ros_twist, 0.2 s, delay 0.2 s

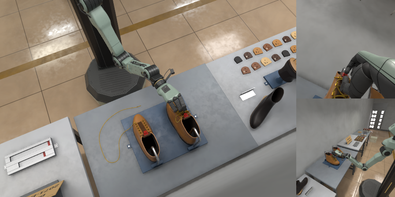R 752 346 189, 73 36 -58, 60 6 80, 0, tips 22 42 129, 24 71 131, 8 52 90, -14 48 80. Camera 1082 100 1236, -38 8 -92, 23 97 -2

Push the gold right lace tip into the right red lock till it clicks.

twist: {linear: {x: -0.002, y: 0.007, z: 0.000}, angular: {x: -0.13, y: 0.04, z: -0.09}}
gripper: {position: 0.001}
thumb: {thumb_x: 0.000, thumb_y: 0.000, thumb_z: 0.000}
index: {index_x: 0.000, index_y: 0.000, index_z: 0.000}
middle: {middle_x: 0.000, middle_y: 0.000, middle_z: 0.000}
ring: {ring_x: 0.000, ring_y: 0.000, ring_z: 0.000}
